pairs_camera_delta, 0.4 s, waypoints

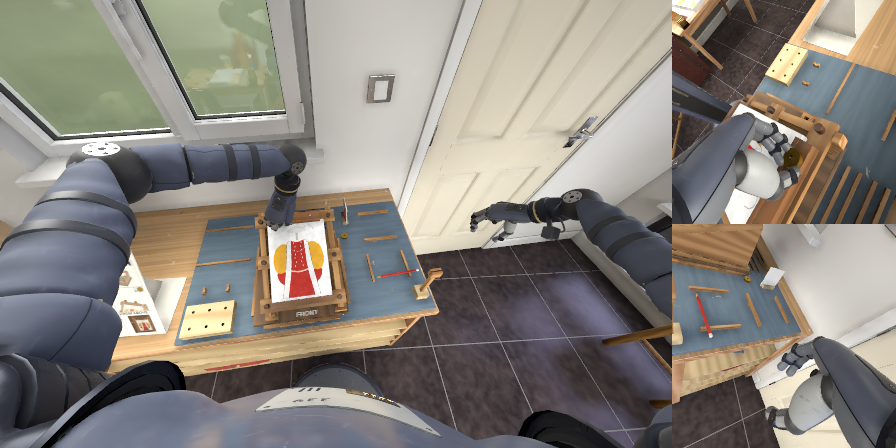R 469 28 703, 0 61 79, -74 -53 41, 49, tips 15 15 124, 23 79 126, 6 79 125, -10 40 67, -21 39 60. L -173 -21 697, -6 23 97, 40 -89 23, 14, tips 20 -33 123, 23 -68 125, 6 -56 122, -10 -41 57, -22 -41 51. Base. Head 6 52. Camera 1559, 0 -61 -79

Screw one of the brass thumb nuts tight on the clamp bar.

R: position x=-1 y=+0 z=+0 grip=-1 thumb thumb_x=+0 thumb_y=+0 thumb_z=+0 index index_x=+0 index_y=-1 index_z=+0 middle middle_x=+0 middle_y=+0 middle_z=+0 little little_x=+0 little_y=+0 little_z=+0 | L: position x=-1 y=+0 z=+0 rotation rx=+0.1 ry=+0.1 rz=+0.0 grip=+3 thumb thumb_x=+0 thumb_y=+2 thumb_z=+0 index index_x=+0 index_y=-3 index_z=+0 middle middle_x=+0 middle_y=-2 middle_z=+0 ring ring_x=+0 ring_y=+0 ring_z=+0 little little_x=+1 little_y=+1 little_z=+1 | base forward=+0 left=+0 turn_left=+0.0
